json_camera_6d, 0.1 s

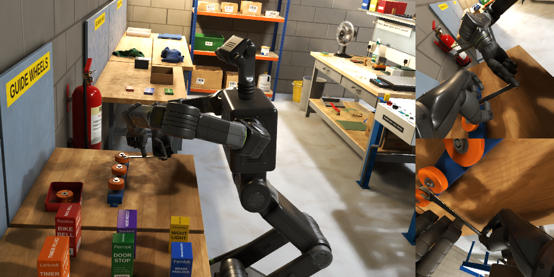R -165 70 1667, 40 42 -81, -9 90 42, 0, tips 16 40 123, 17 50 125, 6 45 63, -10 43 56, -22 42 51. L -241 57 1640, 6 91 42, 23 39 -89, 18, tips 17 -24 107, 17 -69 108, 6 -44 74, -10 -40 66, -21 -39 60. Base. Camera 782, 10 -93 -36
{"right": {"position": [-0.165, 0.070, 1.667], "rotation": [-0.911, 0.095, -0.402, -0.092, 0.901, 0.423], "gripper": 0.000, "thumb": [0.016, 0.040, 0.123], "index": [0.017, 0.050, 0.125], "middle": [0.006, 0.045, 0.063], "ring": [-0.010, 0.043, 0.056], "little": [-0.022, 0.042, 0.051]}, "left": {"position": [-0.241, 0.057, 1.640], "rotation": [0.971, -0.152, 0.186, 0.232, 0.393, -0.890], "gripper": 0.018, "thumb": [0.017, -0.024, 0.107], "index": [0.017, -0.069, 0.108], "middle": [0.006, -0.044, 0.074], "ring": [-0.010, -0.040, 0.066], "little": [-0.021, -0.039, 0.060]}, "base": [0.000, 0.000, 0.000]}

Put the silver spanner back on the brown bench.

{"right": {"position": [-0.165, 0.068, 1.671], "rotation": [-0.897, 0.098, -0.431, -0.102, 0.902, 0.419], "gripper": 0.000, "thumb": [0.018, 0.069, 0.109], "index": [0.023, 0.022, 0.109], "middle": [0.006, 0.044, 0.063], "ring": [-0.010, 0.042, 0.056], "little": [-0.022, 0.042, 0.051]}, "left": {"position": [-0.242, 0.070, 1.644], "rotation": [0.955, -0.176, 0.239, 0.291, 0.392, -0.873], "gripper": 0.018, "thumb": [0.017, -0.024, 0.107], "index": [0.017, -0.069, 0.108], "middle": [0.006, -0.043, 0.074], "ring": [-0.010, -0.040, 0.067], "little": [-0.021, -0.039, 0.059]}, "base": [0.000, 0.000, 0.000]}
